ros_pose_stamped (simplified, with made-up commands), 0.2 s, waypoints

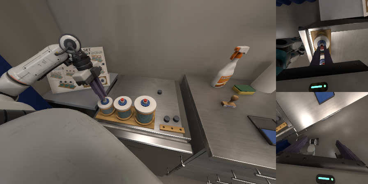R 400 -300 245, 0 0 -100, -11 -99 0, 128. L 282 422 135, 11 -18 -98, 85 52 0, 15. Base. Head 40 42. Camera 134 54 479, 57 48 -67, 64 -76 0
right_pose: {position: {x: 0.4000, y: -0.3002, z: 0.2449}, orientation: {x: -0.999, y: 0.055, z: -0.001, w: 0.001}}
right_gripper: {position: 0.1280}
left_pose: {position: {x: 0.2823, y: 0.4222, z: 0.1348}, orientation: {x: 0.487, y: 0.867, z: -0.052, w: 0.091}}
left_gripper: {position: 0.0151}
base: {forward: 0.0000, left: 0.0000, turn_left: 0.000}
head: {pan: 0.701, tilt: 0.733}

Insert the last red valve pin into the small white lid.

right_pose: {position: {x: 0.4000, y: -0.3005, z: 0.2451}, orientation: {x: -0.999, y: 0.055, z: -0.001, w: 0.002}}
left_pose: {position: {x: 0.2823, y: 0.4222, z: 0.1288}, orientation: {x: 0.487, y: 0.867, z: -0.052, w: 0.091}}
left_gripper: {position: 0.0095}
base: {forward: -0.0001, left: 0.0000, turn_left: 0.000}
head: {pan: 0.699, tilt: 0.733}
